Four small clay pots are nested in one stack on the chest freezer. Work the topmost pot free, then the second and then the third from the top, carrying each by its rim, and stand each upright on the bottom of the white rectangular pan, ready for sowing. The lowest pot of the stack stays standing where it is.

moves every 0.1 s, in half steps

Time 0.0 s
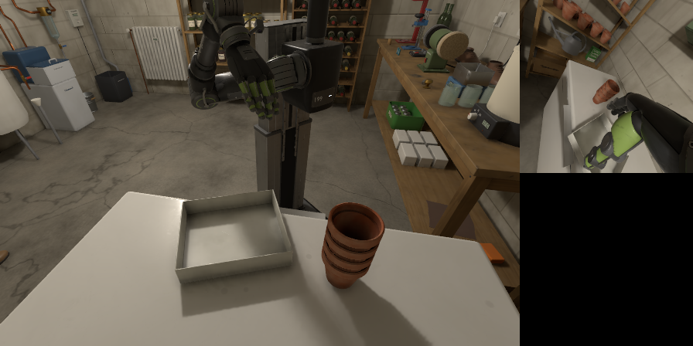C538 R499554387500600500553500415084t516498613i525600610m507602614r489602610l471598591e455566448

R503498499
hold
Rr499492502l500498501
R502500501r498467499l501481506
Ri501500500r499447480l502457498
Rr500455457l503450477
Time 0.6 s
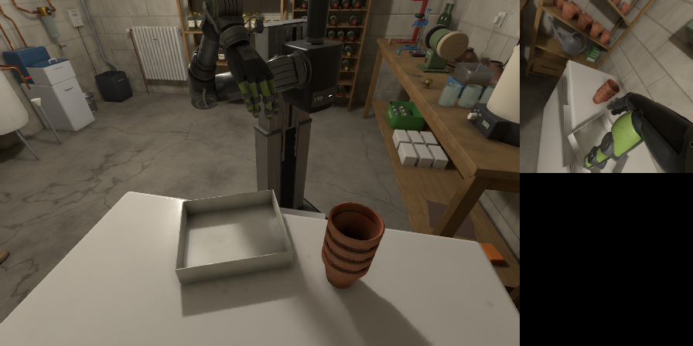C538 R499554387500600500553500415084t516498613i525600610m507602614r487580612l471587595e455566449

Rr501477456l503466463
Rr501497472l501488469
Rr500501490
Rr500500497
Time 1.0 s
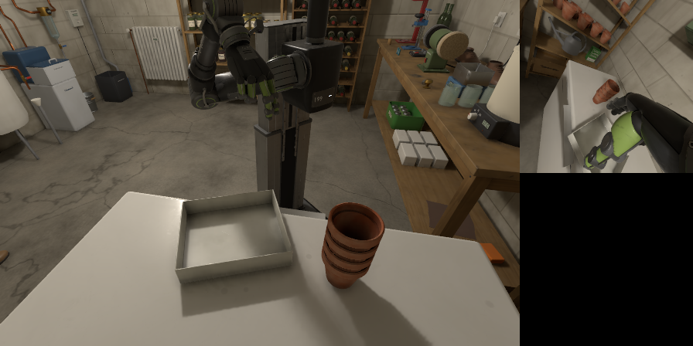C538 R499554387500600500553500415084t516498613i526600610m507602614r488546565l474544560e455566449

R510502490t500506500i500495502m500494500l500500498
R519506472498500499500t500512500i500490503m500488500r500500499
R534514446495500497500i500490503m500488500
R549520425491500496500t500510500i500490502m500488500
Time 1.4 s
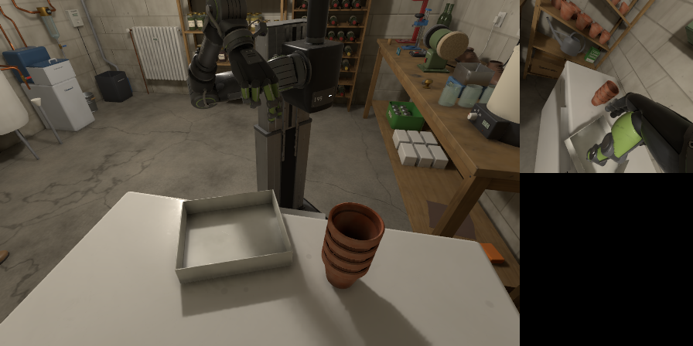C538 R502555382502600498553498415068t516508614i526592612m506592614r488546564l474544558e455565446

R557524413491500496500t500511500i500489502m500488500
R559526407491500496500t500511500i500490501m500489500
R557526406490500493500t500509500i500492501m500495500
R560526405488500492500t500502500i500498500m500497500
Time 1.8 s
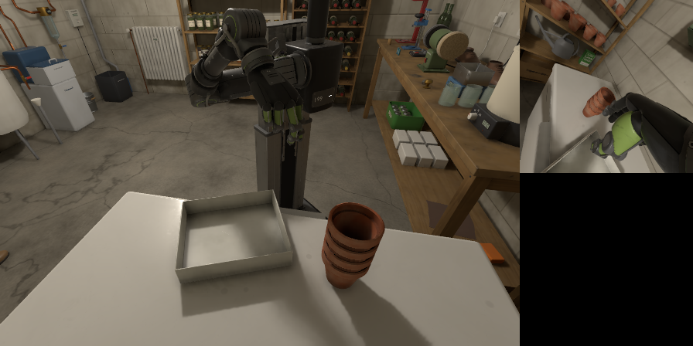C538 R512559365504600494553493415047t516518614i526581614m506580614r488546564l474544558e458561437

R559526407487500494500t500503500i500498500
R559526407489500495500t500504499i499499500m500496499
R559526407489502495500t501512498i499496500m500494499r500500498l501500498
R557526406489502495500t500501500i500502500m501500500r501500500l501500500
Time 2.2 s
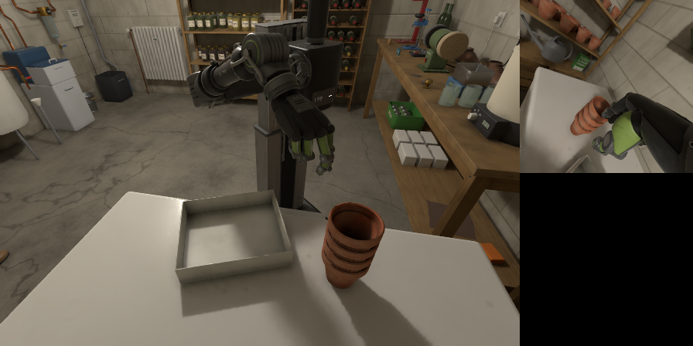C538 R525565344509599487552484416036t516524613i525576614m506576614r488546563l474544558e463557425

R550522420489500495500m500502501r500500501
R539516439491500496500r500500501l500500501
R525508464m500501500
hold
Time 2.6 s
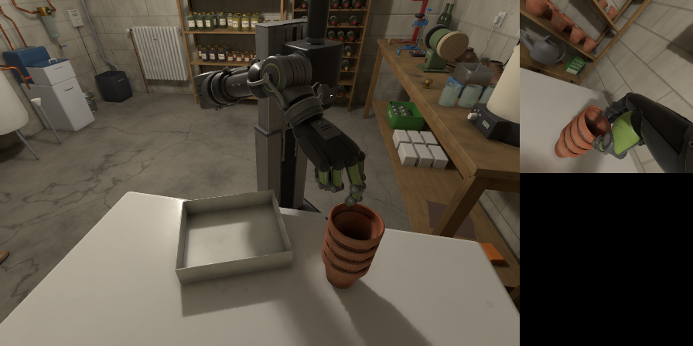C538 R533569331511598482552479417039t516523613i525578614m507578615r488546564l474544558e469555417

hold
R499498502
R500498500498500499500
R502500501
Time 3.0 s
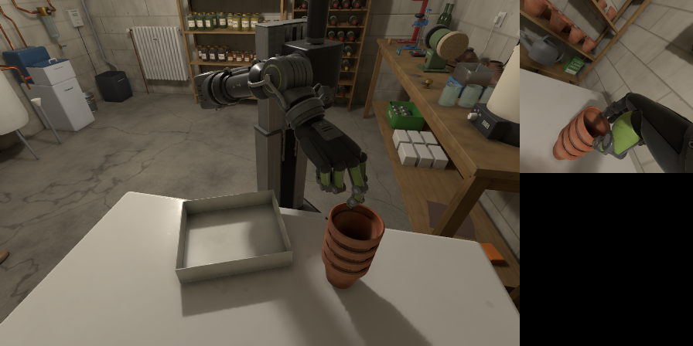C538 R534569329512598481552478417040t516522613i525578614m507578614r488546564l474544558e469555417

hold
hold
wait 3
R502496504
hold
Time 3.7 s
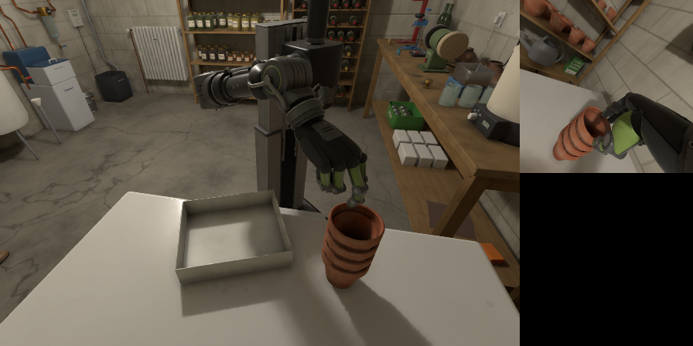C538 R534569330512597481552478417040t516522613i525578614m507578614r488546564l474544558e469555417

hold
hold
R502512501t500504500i500496500m500497500
R502526501t500510500i500491500m500491500
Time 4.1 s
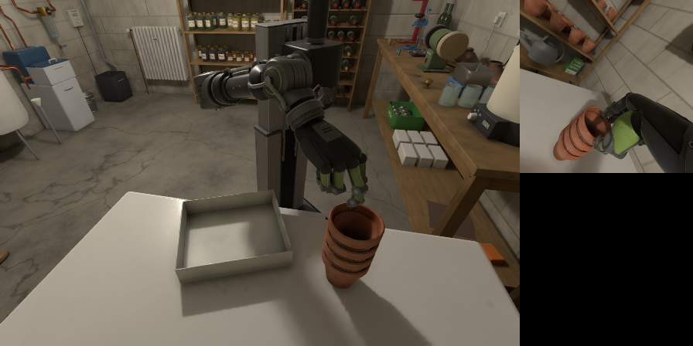C538 R534571330512597481552478417037t516524613i526576614m507577614r488546564l474544558e469555417

R501542503t500513500i500488499m500488500
R501548503t500505500i500498500m500496500
R501542503t501509498i500496500m500496499r500500499l500500499
R503528502t500502500i500501500m500498500r500501500l500500501
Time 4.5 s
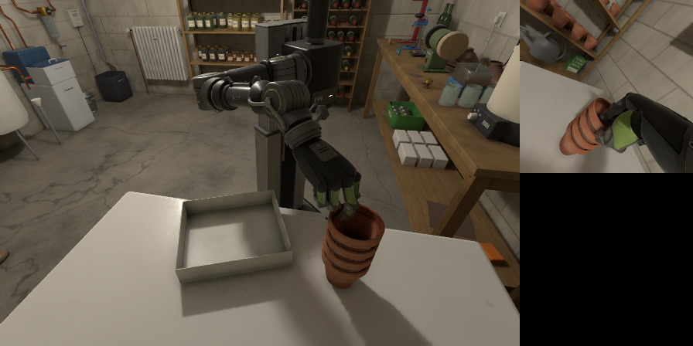C538 R534579330512597481552478417018t516535613i526569614m507568614r488546563l474544557e467556419

R503512502t500503500i500496500m500495500r500501500l500500501
Rr500500501l500500501
hold
Ri500498500
Rt500503499i500501500m500499499
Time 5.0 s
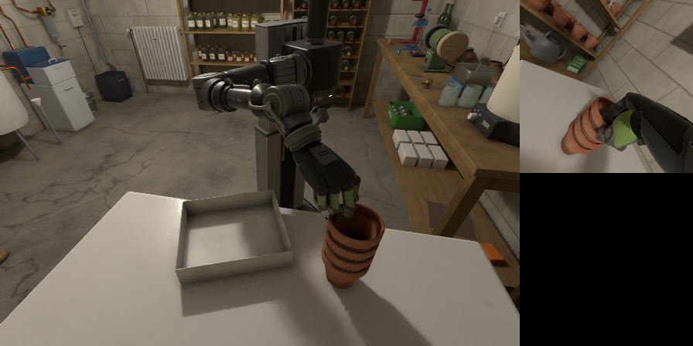C538 R534581330512597481552478417013t516536613i526566613m507564614r488546564l474544558e467556419

Rt501512496i499497499m500494498r500500498l500500498
Rt500501500i500498500m500498500r500500499l500500499
Rt500499501i500495499m500497501
Rt501503499m499500500
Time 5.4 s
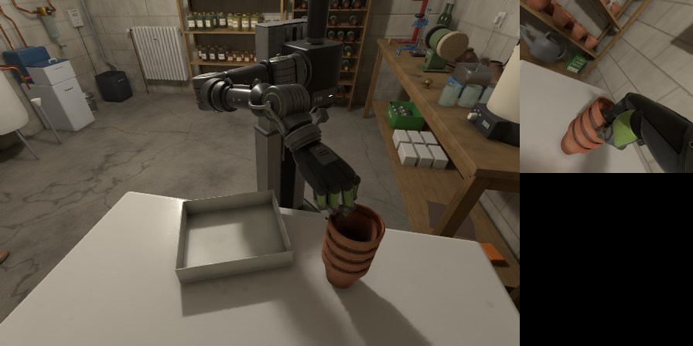C538 R534580330512597481552478417007t516538613i525562613m507561614r488546563l474544557e467556419

R502500501t502517493i499492498m499495497r500500498l500500499
Rt504527486i499489497m499491495l500500498
Rt504527485i498489496m499490495r500500498l501500498
Rt504527486i498488496m500490496r500500498l501500498
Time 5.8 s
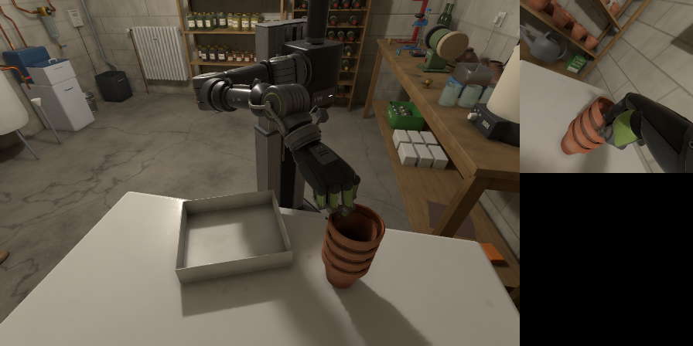C538 R534580330512597481552478417001t516542611i525559612m506560612r488546561l475544556e467556419

Rt504526486r500500498l501500498
Ri499487495r500500498
Rt505526486r500500498l500500498
hold
R502494501i497489496r500500498l500500498
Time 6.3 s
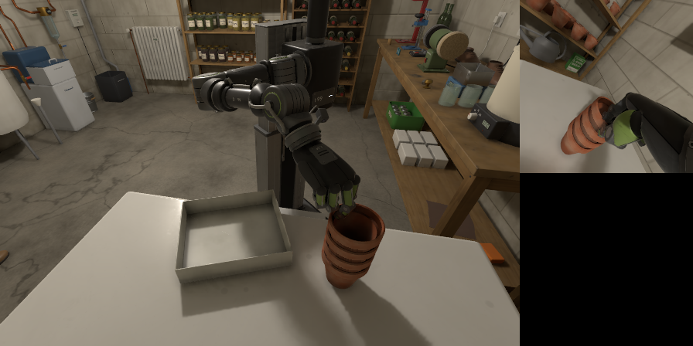C538 R534580330512597481552477417001t516541612i526558612m508558612r488546558l475544553e467556419

R502484501
R503466502
R503446502t505528486i498485495m498489496r500501498l500501499
R495428507
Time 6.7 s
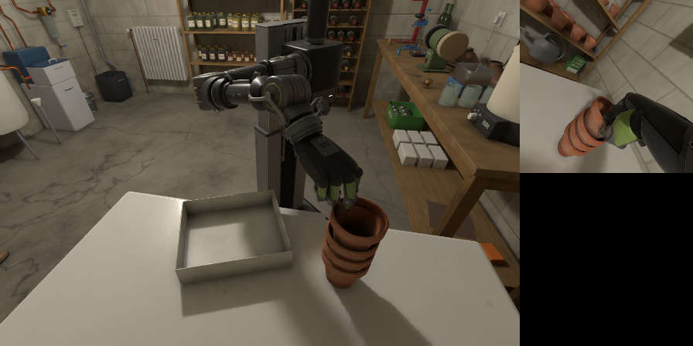C538 R534575330512598481552478417000t516542612i524558612m508559613r488547557l475544552e468555418

R479414513500498500500m498488495
R454426522500492500500t507529484i498489496r500501499
R427454532500486500500
R408482539500484500500t508530484m496487494l499501500
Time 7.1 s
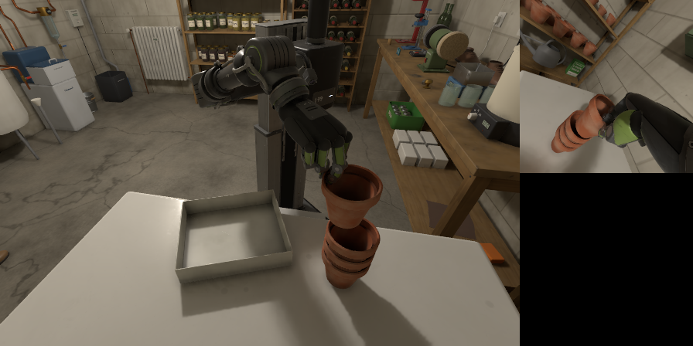C538 R525561333512598482556478420000t515541612i525556611m509559614r488548555l475545551e466555420

R402500544500482500500
R405508544500482500500e466520554
R410516540500482500500e473516554
R418518536500484500500t506530484i499487495m503490494
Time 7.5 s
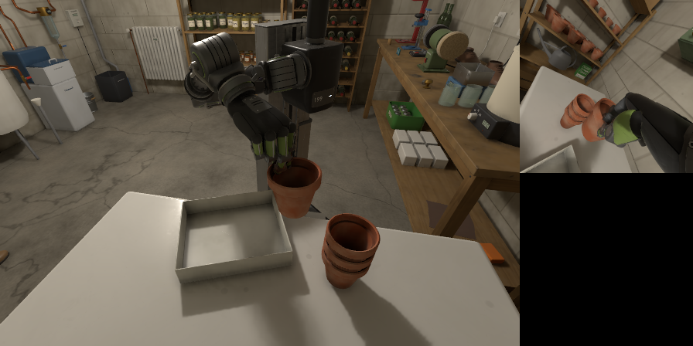C538 R506563342515597483565477428001t517541613i524558612m502557613r488548555l474546551e460559431

R431518530500486500500
R444516525502490501500
R462512517502492501500
R478506511t504528485m500487494
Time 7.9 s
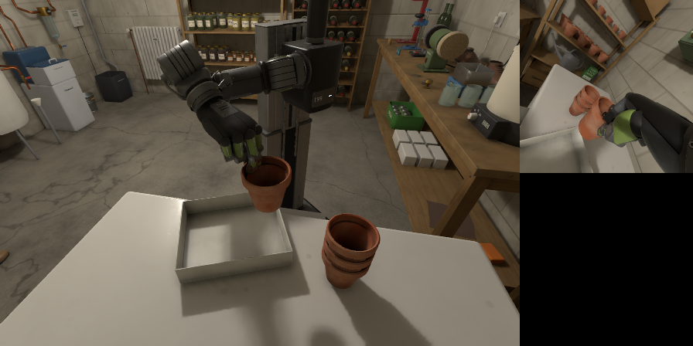C538 R493566347516597484571478433001t517542612i525559612m506559614r488548555l474546551e458561437

hold
R499500502500500500500
R502498501
hold
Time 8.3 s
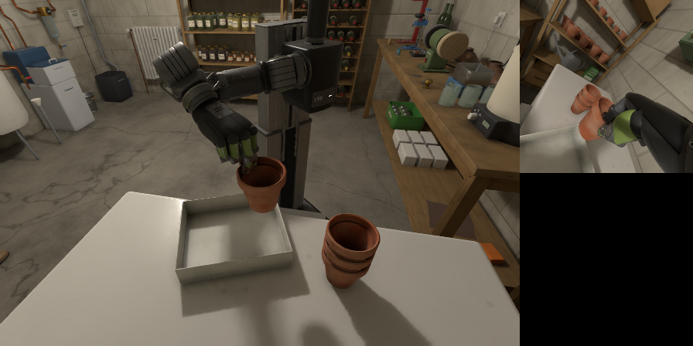C538 R492567347516597485571478434001t517542612i525559612m505559614r488548555l474546551e457562437

hold
R502518501
R500542500
R497572498
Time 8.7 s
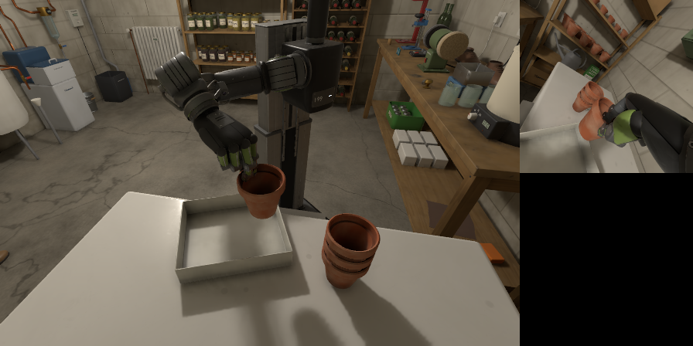C538 R492572347516598485571478433001t517542612i525559612m505559614r488548555l474546551e457562439

R497590498
R498602499t503528485m501487493
R502600501
R503586502
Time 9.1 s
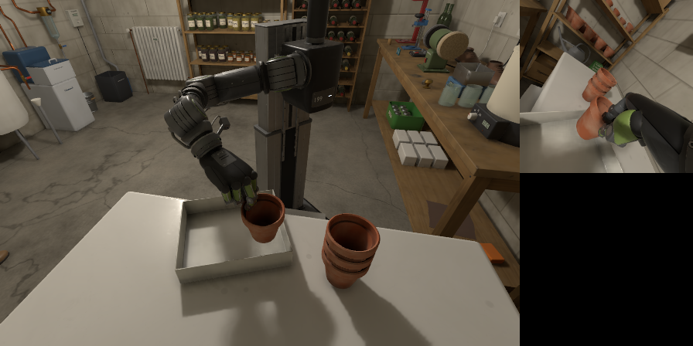C538 R492593347516598485571478433000t515542612i525558612m509559614r488548555l474546551e456565443

R501566503
R501542503
R502526501t504521490i498491497m496489495
R502510501t502508498i500497499m498496499
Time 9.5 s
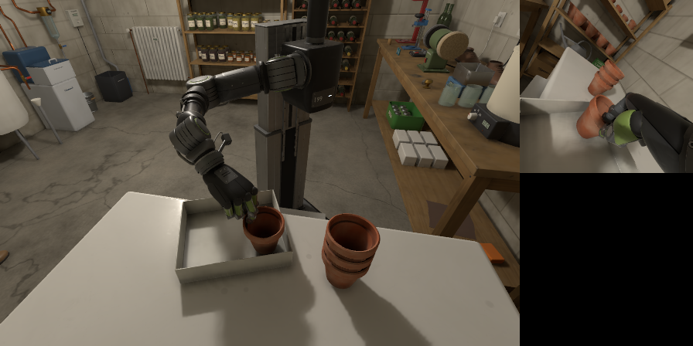C538 R492601347517597485571477434000t514542612i525558612m508560614r488548555l474546551e456566445

Rt500499500i500501500m501500500
Ri501501500m502502500
Rt500500499i500503501m501503500
Rt501499499i500504501m501503500
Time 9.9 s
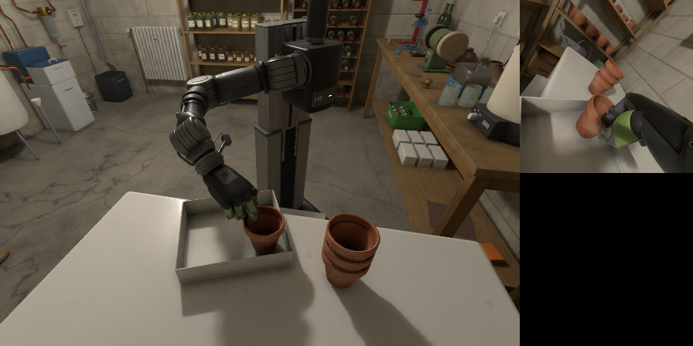C538 R491602347516597485571478433005t514539612i525558612m510562614r488548555l474546551e456566445

Rt501496499i500508502m500506500r500500501l500500501
Rt502494500i500508501m499506500r500500503l500500502
Rt501496501i501506501m498504500r500499504l500499503
Rm498501501r500498506l501498505
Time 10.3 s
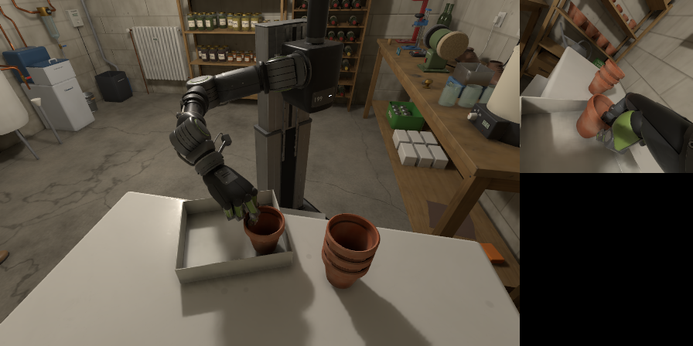C538 R491602347516597485571478433015t515534612i525563613m509567614r488547558l474545553e456566445

Rt501499501i501503501m498499501r500499505l501499505
Rr500499504
Rr500500502l500500502
hold
Ri500501500
hold
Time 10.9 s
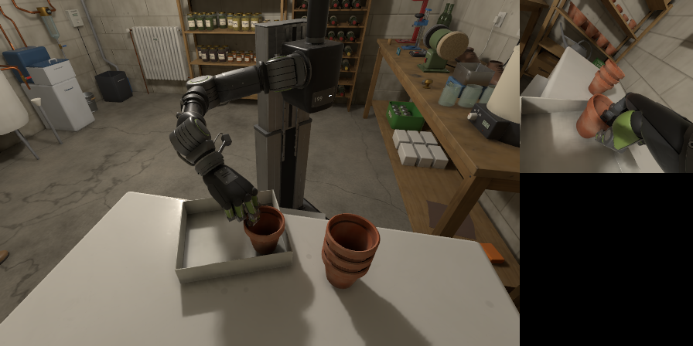C538 R491602347516597485571478433017t516533613i526566613m507566614r488546563l474544558e456566445

R503490499t500494500i500506501m500506500
R503472499t500489500i500512501m500512500
R504446501500502500500t500489500
R506420502500506500500t500493500
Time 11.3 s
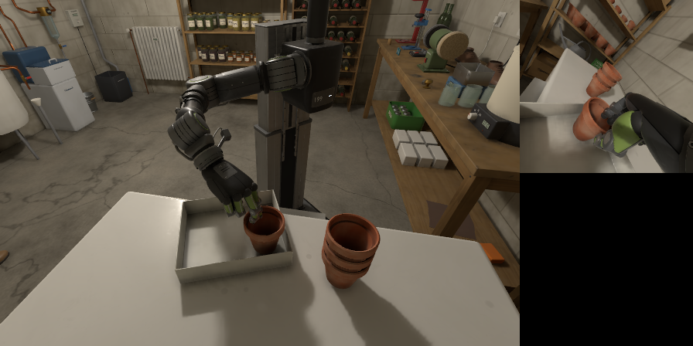C538 R491598347516597485571478433031t516527613i526574614m507574615r488546563l474544558e456566444

R519408496500510500500
R542410485500512500500
R569432474500512500500
R590454464500514500500
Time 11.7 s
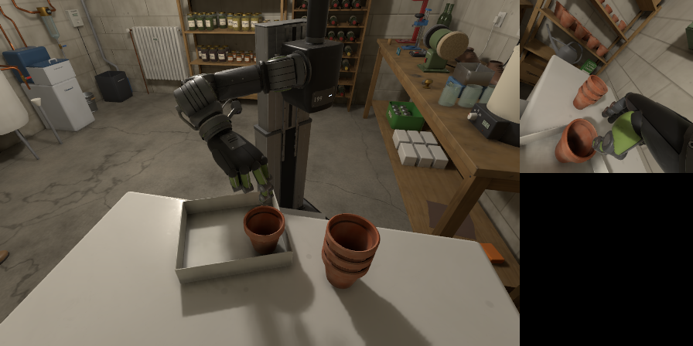C538 R499579344515597483565477428040t516522613i526578614m507578615r488546563l474544558e457562440

R599474461500514500500
R604486462500514500500
R604494462499514502500
R601500462497514501500
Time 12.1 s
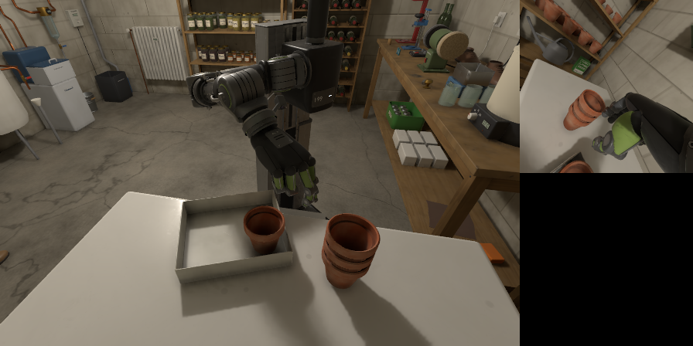C538 R516576337514598483559478422040t516522613i526578614m507578615r488546563l474544558e461558428

R589502466498512499500
R569502474498510499500
R542502485
R519500496499504502500
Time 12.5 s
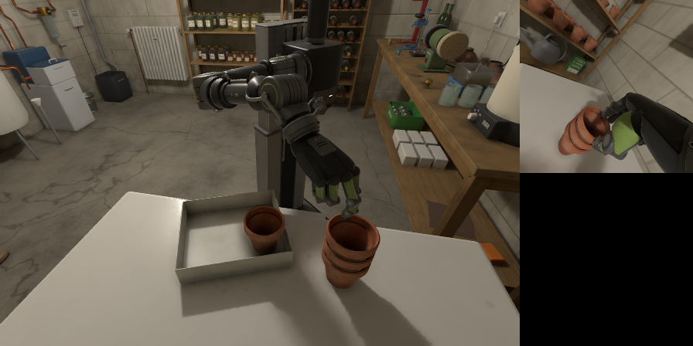C538 R534576330512598481552478418040t516522613i526578614m507578615r488546563l474544558e467556419

hold
R501498503498500499500
hold
hold
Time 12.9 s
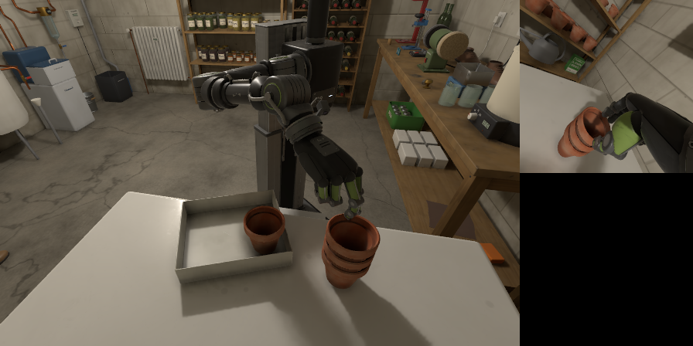C538 R534576330512597481552477417040t516522613i526578614m507578615r488546563l474544558e468556418

hold
R502512501t500506500i500494500m500494500
R500528500t500512500i500489499m500488500
R500544500t500512500i500488499m500487500
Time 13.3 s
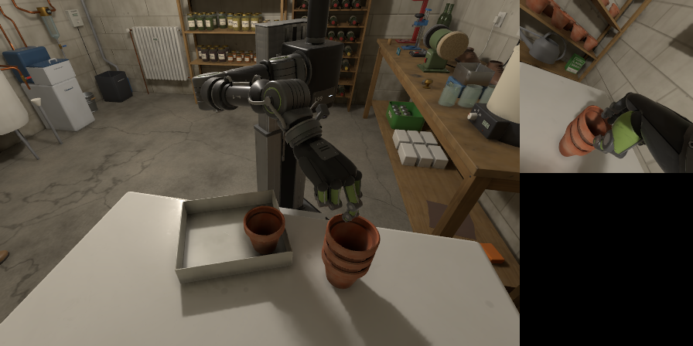C538 R534579330512597481552477417030t516527613i526573614m507573615r488546563l474544558e467556419

R500548500t500503499i500499500m500498499
R502542501t501511497i499495500m499495498r500500499l500500499
R502526501t500503500i499500500m500497500r500500501l500499500
R501512503t500501501i500497500l500500501
